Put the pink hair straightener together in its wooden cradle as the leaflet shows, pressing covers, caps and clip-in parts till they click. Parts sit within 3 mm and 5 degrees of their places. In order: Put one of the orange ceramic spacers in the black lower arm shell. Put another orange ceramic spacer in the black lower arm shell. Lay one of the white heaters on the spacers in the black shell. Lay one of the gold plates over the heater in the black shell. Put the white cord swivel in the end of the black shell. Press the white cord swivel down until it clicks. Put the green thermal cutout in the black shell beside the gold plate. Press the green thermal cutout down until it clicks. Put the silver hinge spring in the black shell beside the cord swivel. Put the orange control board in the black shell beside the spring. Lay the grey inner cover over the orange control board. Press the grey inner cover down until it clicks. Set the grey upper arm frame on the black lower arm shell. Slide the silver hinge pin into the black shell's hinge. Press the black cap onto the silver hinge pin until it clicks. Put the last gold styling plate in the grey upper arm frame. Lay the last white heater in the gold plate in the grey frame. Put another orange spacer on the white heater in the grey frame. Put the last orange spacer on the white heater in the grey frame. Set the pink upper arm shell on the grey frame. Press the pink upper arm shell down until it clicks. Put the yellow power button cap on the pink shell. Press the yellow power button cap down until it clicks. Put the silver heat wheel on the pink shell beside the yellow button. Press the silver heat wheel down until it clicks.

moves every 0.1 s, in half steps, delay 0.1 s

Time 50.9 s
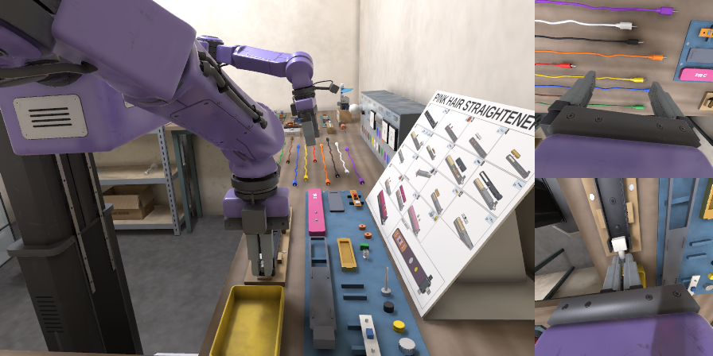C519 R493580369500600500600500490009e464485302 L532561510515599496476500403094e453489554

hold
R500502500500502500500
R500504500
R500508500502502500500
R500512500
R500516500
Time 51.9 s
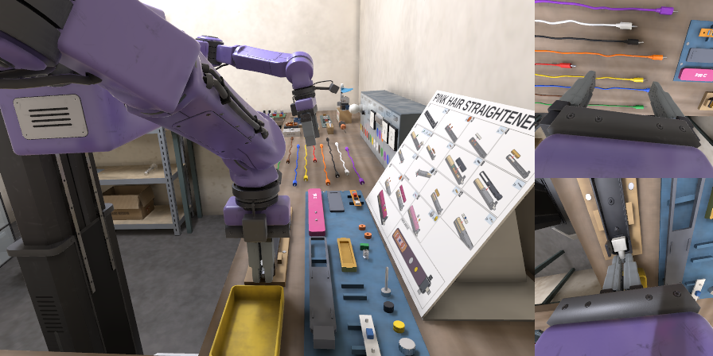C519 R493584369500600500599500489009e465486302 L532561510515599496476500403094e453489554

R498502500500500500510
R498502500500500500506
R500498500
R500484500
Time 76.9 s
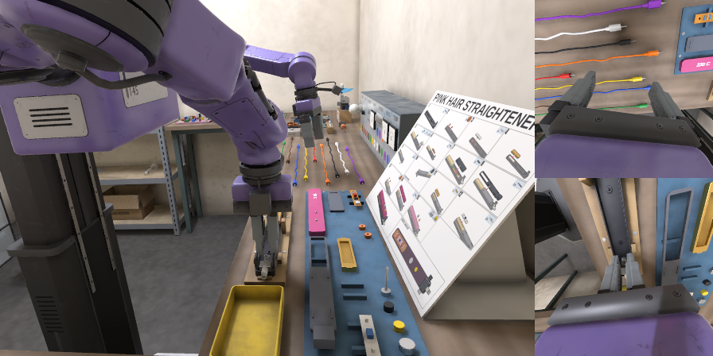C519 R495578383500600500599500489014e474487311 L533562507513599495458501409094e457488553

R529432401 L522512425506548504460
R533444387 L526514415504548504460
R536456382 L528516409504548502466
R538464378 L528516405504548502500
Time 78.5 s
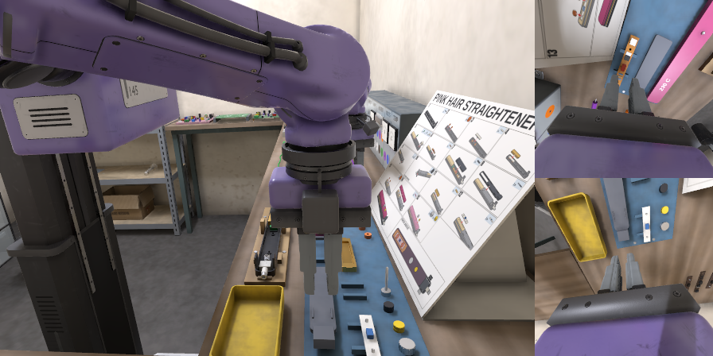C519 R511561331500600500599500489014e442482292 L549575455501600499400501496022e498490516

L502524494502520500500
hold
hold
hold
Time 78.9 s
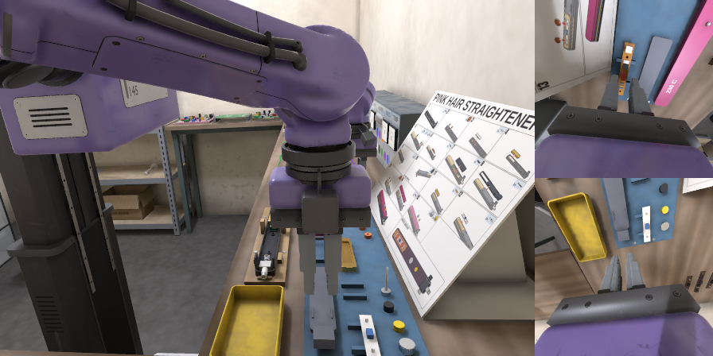C519 R511561331500600500599500489014e442482292 L550579453500600500401500511022e500492512

hold
L500506500500498500500
L502512500
L502520500
L502524500
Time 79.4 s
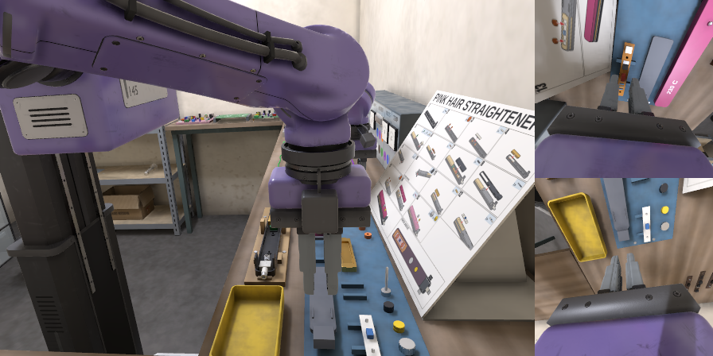C519 R511561331500600500599500489014e442482292 L550580453500600500401500511022e500492512

L500522500
hold
L500506500
L500502500
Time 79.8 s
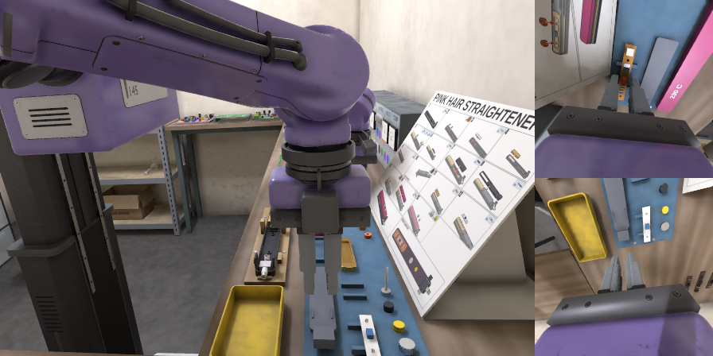C519 R511561331500600500599500489014e442482292 L550584453500600500401500511022e500494511

L500500500498500500478
hold
L500500500
hold
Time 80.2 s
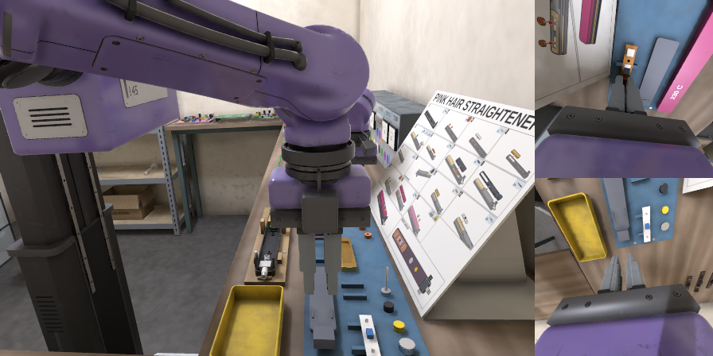C519 R511561331500600500599500489014e442482292 L550584453500600500401500510007e500494511

hold
hold
L485472485
L466448466e500476506
L443434443e500468504
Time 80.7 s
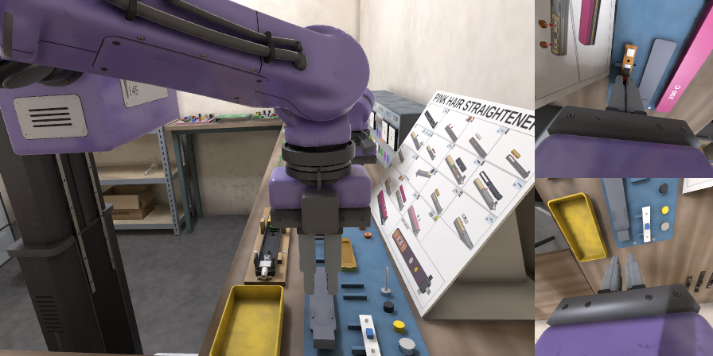C519 R511561331500600500599500489014e442482292 L549582452500600499401500510007e500494511

L423442426e504472492
R500498500 L414452416e509480480
L408462412
L406470410
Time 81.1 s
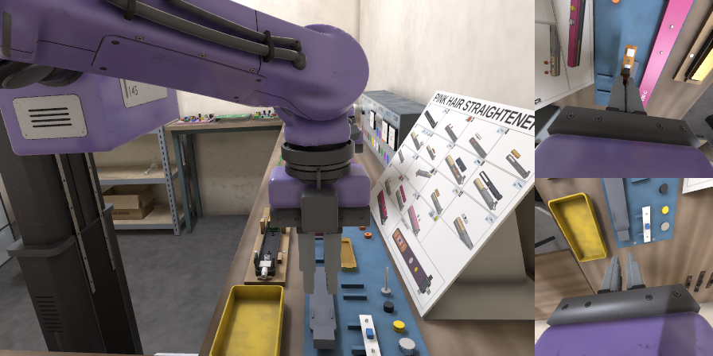C519 R511561331500600500599500489014e442482292 L537573440500600500401501511007e500489511

L404474407
L404478407
L404482407
L404488407
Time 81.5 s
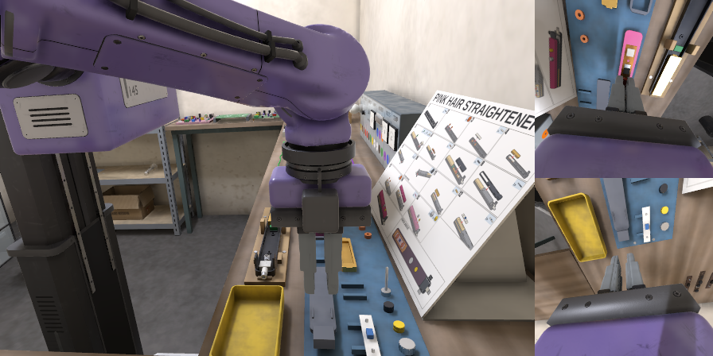C519 R511561331500600500599500489014e442482292 L522569425500600500401500510007e503487504

L404492405
L402502405
L404512409
L419534424
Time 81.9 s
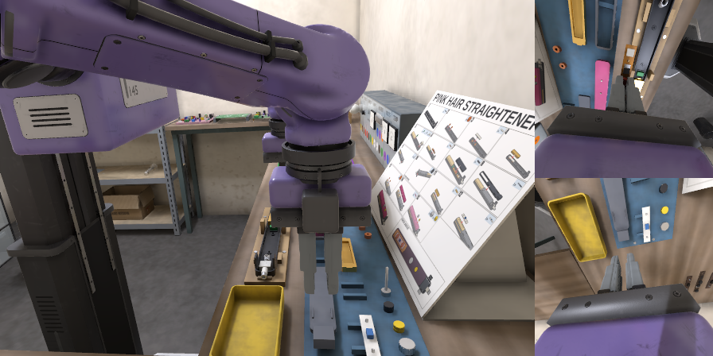C519 R511561331500600500599500489014e442482292 L506568409500600500401500510007e505488492

L439554441
L464566464
L483564483
L494544496
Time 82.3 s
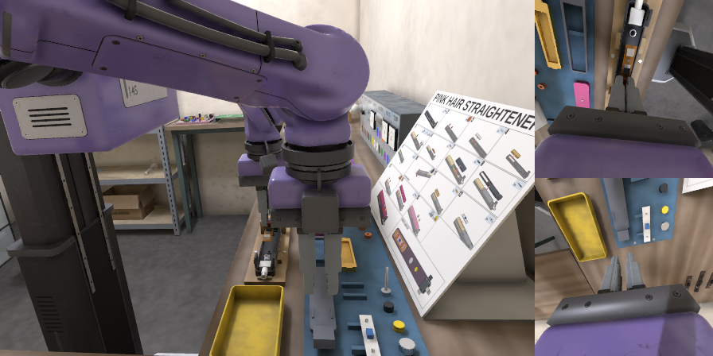C519 R511561331500600500599500489014e442482292 L497576400500600500401500510007e505493480

hold
hold
hold
hold
L502504500
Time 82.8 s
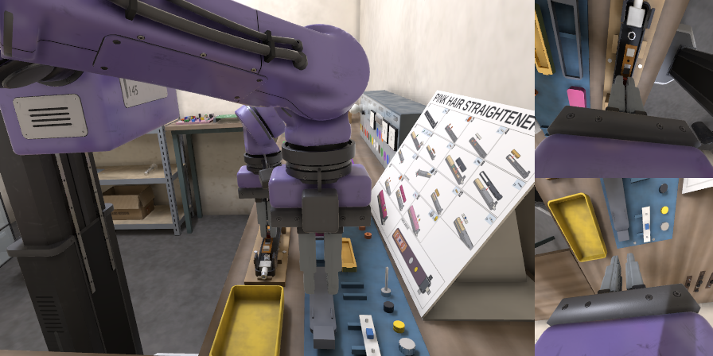C519 R511561331500600500599500489014e442482292 L496580400500600500401500511007e505496479

L504506500
L504510500502502500500
L502512500
L500514500
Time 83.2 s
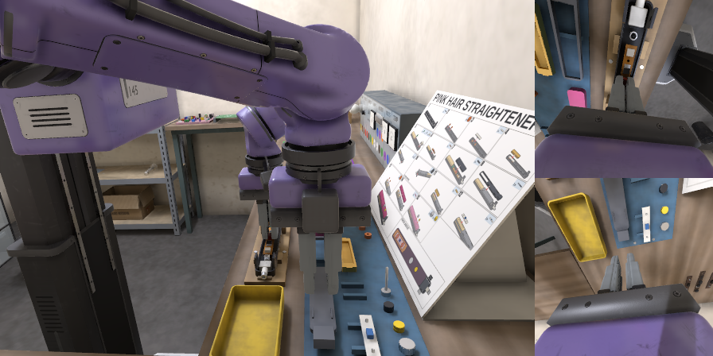C519 R511561331500600500599500489014e442482292 L497581400500600500401500511007e505497478

L500512500500500500500
L500508500
hold
L500502500
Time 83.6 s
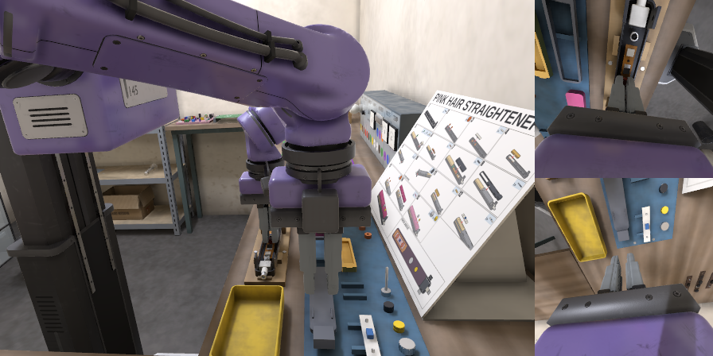C519 R511561331500600500599500489014e442482292 L497583400500600500401500511007e505498478

hold
hold
L500502500500500500510
L500502500500500500506
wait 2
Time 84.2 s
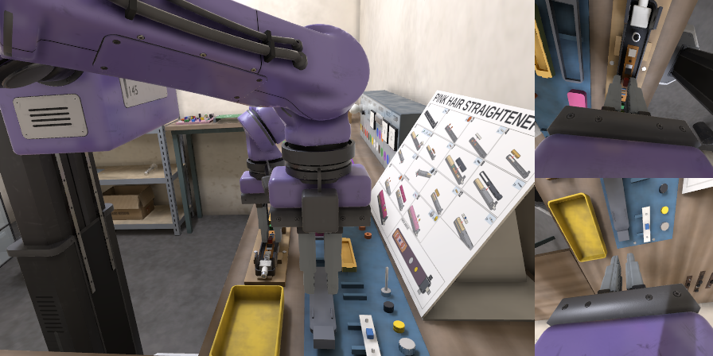C519 R511561331500600500599500489014e442482292 L497583400500600500401500511013e505498478

L498484504
L502452510
L519430529
L543432556e505458570
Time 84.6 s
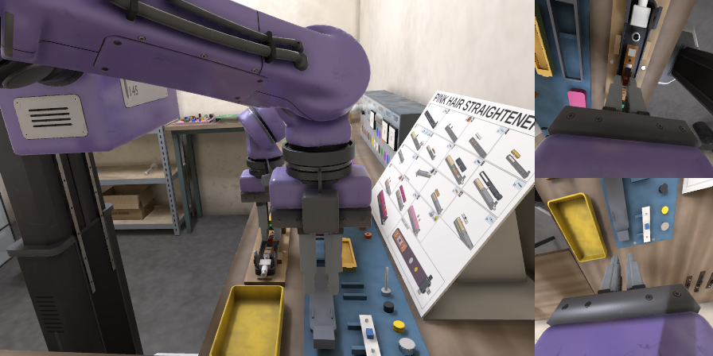C519 R512561331500600500599500489014e442482292 L497581400500600500401500511013e505496479

L564452581500500500526e500470588
L576472596
L581486602
L581496604
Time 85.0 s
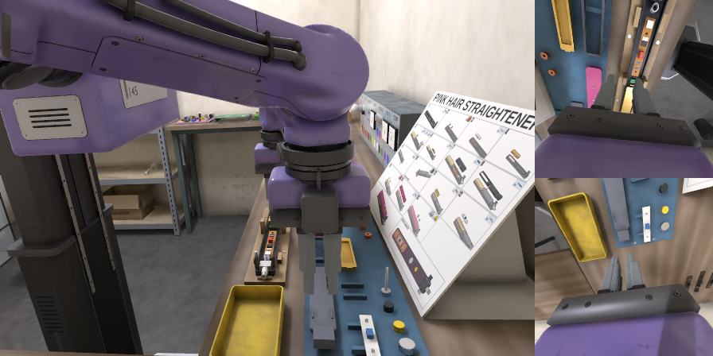C519 R511561331500600500599500489014e442482292 L506571411500600500401500511039e505490491

L583502604
L581508604
L581514604
L581518604
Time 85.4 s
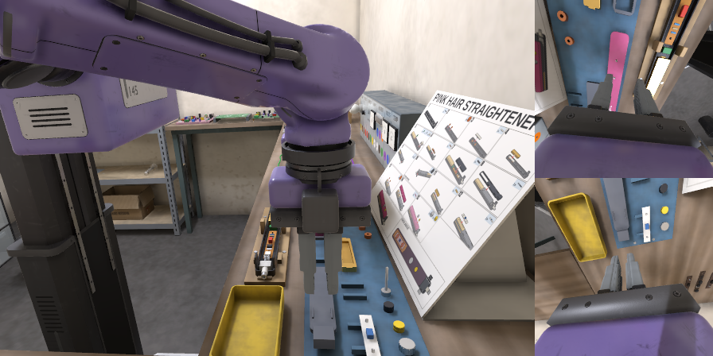C519 R511561331500600500599500489014e442482292 L519571428500600500401500511039e502488506

L577524600
L574530594
L558538577
L542544552
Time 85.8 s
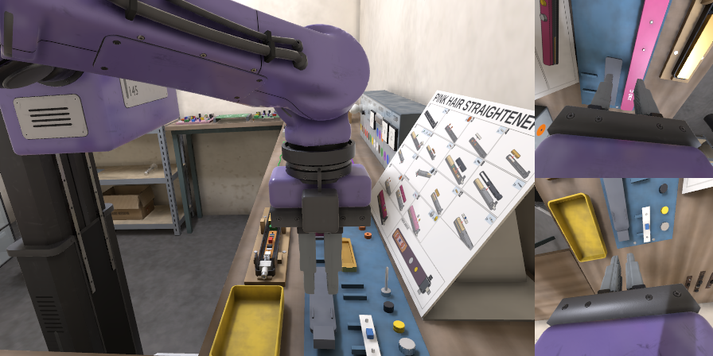C519 R511561332500600500599500489014e442482292 L532575444500600500401500511039e499488515

L523540529
L509526512
hold
hold
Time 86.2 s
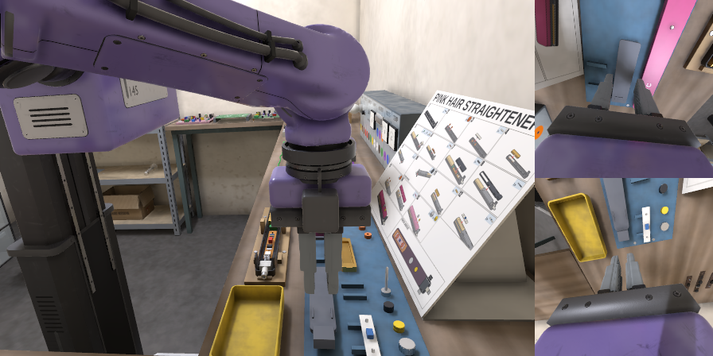C519 R512561332500600500599500489014e442482292 L538581451500600500401500511039e498491517

hold
L500508500
L500516500
L500526500
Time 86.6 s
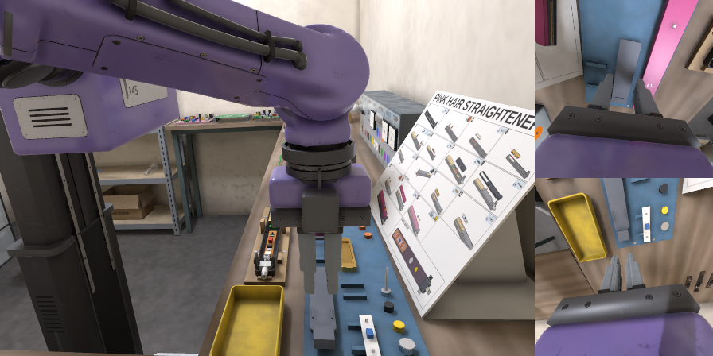C519 R511561331500600500599500489014e442482292 L538582451500600500401500511039e498492517

L500530498
L500526500
L500518500
L500508500
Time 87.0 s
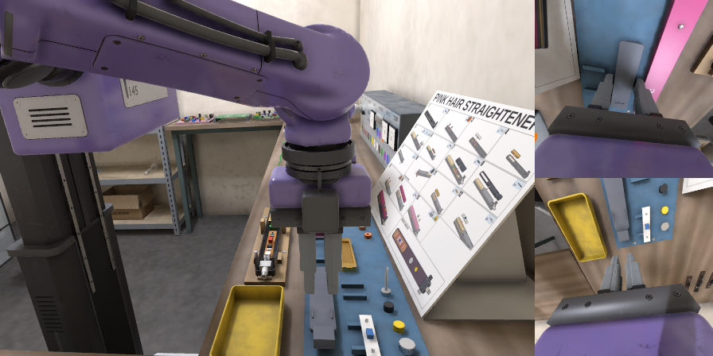C519 R511561331500600500599500489014e442482292 L538586451500600500401500511039e498494515

hold
hold
L500500500500498500461
hold
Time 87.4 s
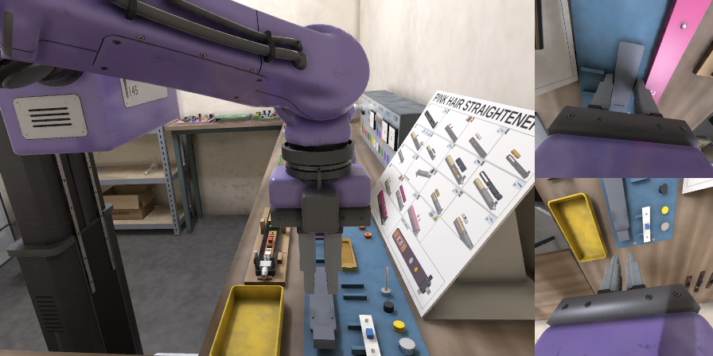C519 R511561331500600500599500489014e442482292 L538587451500600500401500511039e498494515

hold
hold
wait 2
L491470488500500496500
L479444471498500492500
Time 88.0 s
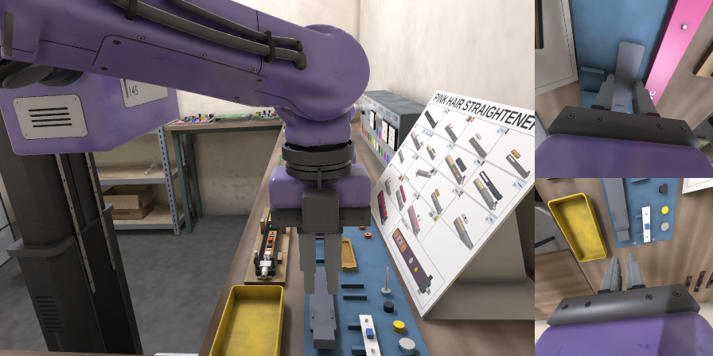C519 R511561331500600500599500489014e442482292 L538587451500600500401500510033e498494515

L458432446499500488500
L441440427499500488500e507476484
L428452411499500488500e515484469
L424460404498500490500e520492455
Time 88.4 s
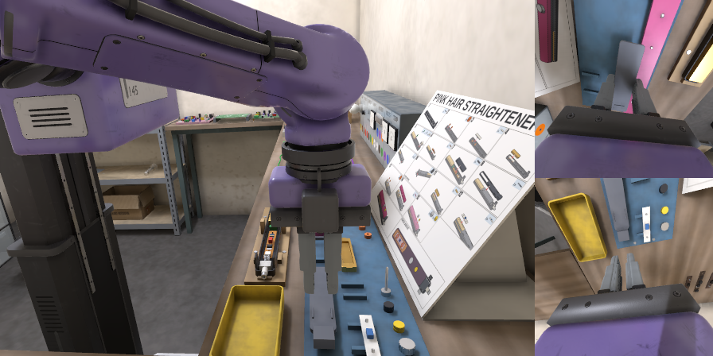C519 R511561332500600500599500489014e442482292 L531577442507600499401507510033e498490515

L420468402498500490500
L418474402498500492500
L419478400498500492500
L419482400498500492500
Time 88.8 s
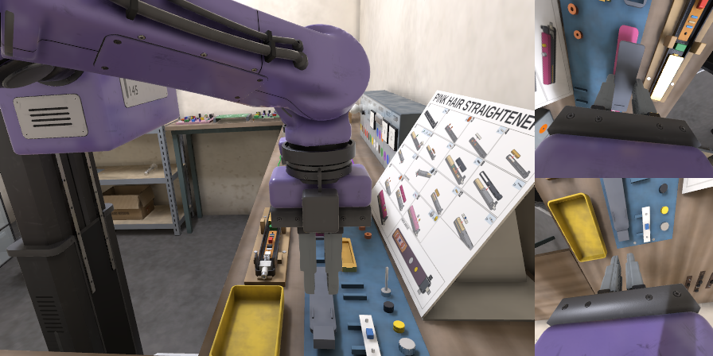C519 R511561331500600500599500489014e442481292 L518572426512599499401512510033e502488507

L419488400498500490500
L421494400498502490500
L424502406499502488500
L432512415497500488500
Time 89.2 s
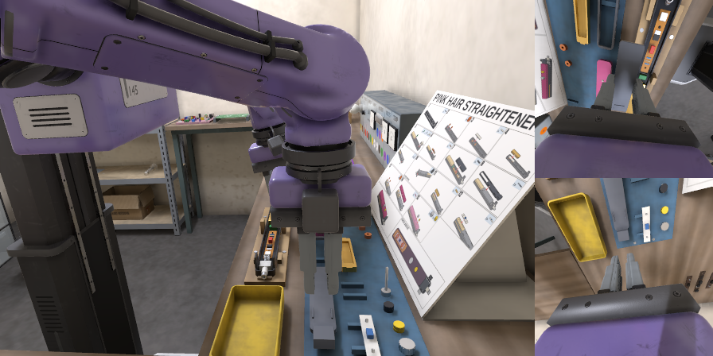C519 R511561331500600500599500489014e442481292 L505570410518598499402518510033e505488492

L451528440496500490500
L472538465498500492500
L489532485
hold
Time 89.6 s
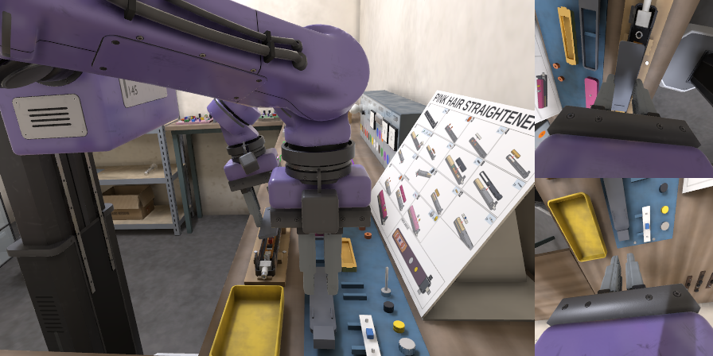C519 R511561331500600500599500489014e442481292 L497575400523597498403523510033e505490478

hold
hold
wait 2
L500502502498500498500
L500504502
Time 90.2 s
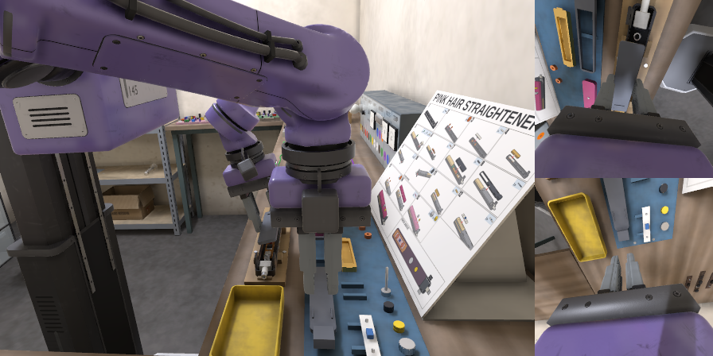C519 R511561331500600500599500489014e442482292 L497576400524597498403524510033e505492476

L498506502
L500508502
L498508500500500502500
L498508500502500506500
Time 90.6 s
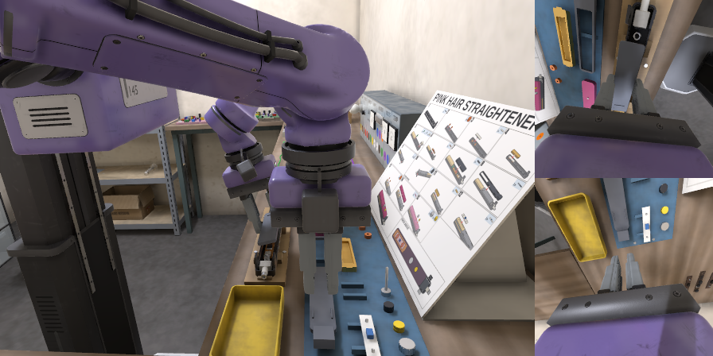C519 R511561331500600500599500489014e442482292 L497577400525597497404525510033e505492477

L498506500501500512500
L496504502501500518500
L496504502501500520500
L496504502501500520500
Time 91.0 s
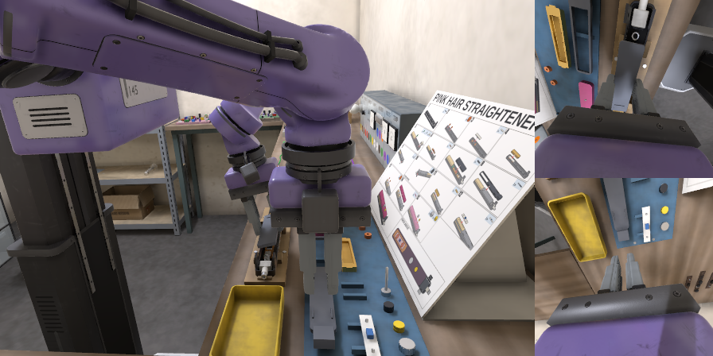C519 R511561331500600500599500489014e442482292 L497578400519598498402520510033e505493477

L496504502503500522500
L496504500503500522500
L496506500503500522500
L498506500501500516500
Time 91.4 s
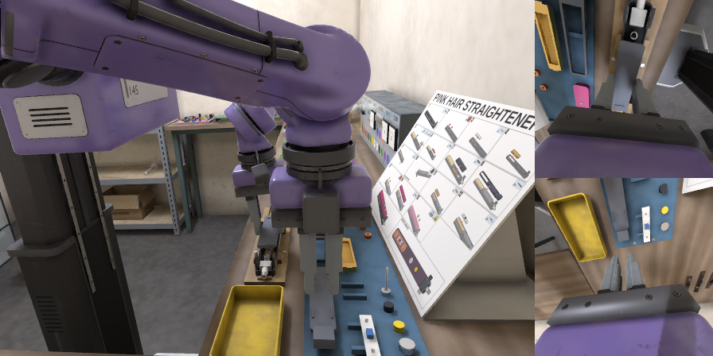C519 R512561331500600500599500489014e442482292 L497579400507600499401508511033e505496479

L500508502
L500510502
L500512502
L500516500
